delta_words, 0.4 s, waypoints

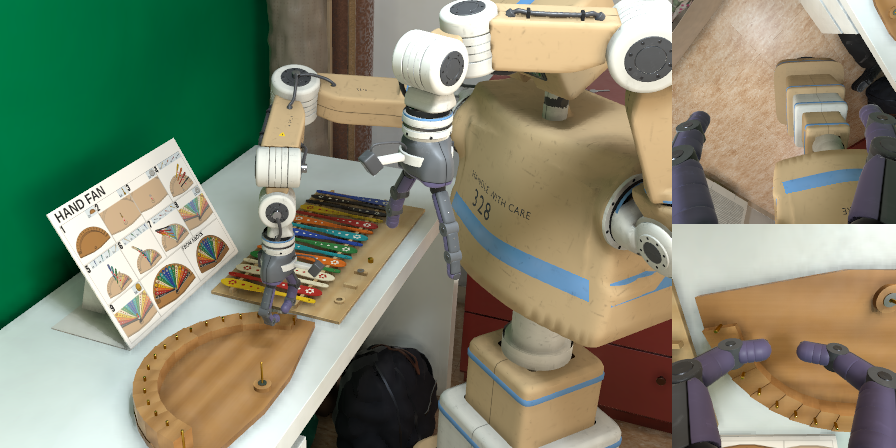R -107 873 1309, -1 100 -1, -43 -1 -90, 19, tips 0 -18 130, 0 18 131. L 108 510 938, 0 100 0, -44 0 90, 126, tips 0 75 146, 0 -74 147. Base. Camera 1678, 0 46 89, 100 0 0

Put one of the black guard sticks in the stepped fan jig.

R right 33 down 7 away 148 ccw 1 tipright 1t500500500i500500500 L away 1 tipaway 0 B500500500
